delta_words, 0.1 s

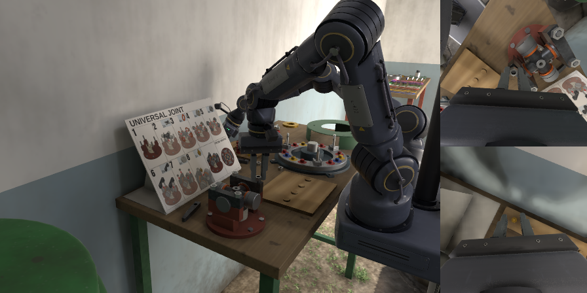R -17 476 1353, -56 83 5, 9 0 100, 27. L 109 390 859, 0 100 0, -99 0 -11, 17. Base. Camera 1375, 0 34 94, 100 -1 0

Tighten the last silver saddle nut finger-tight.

R right 0 L right 0 close 7 B500500500
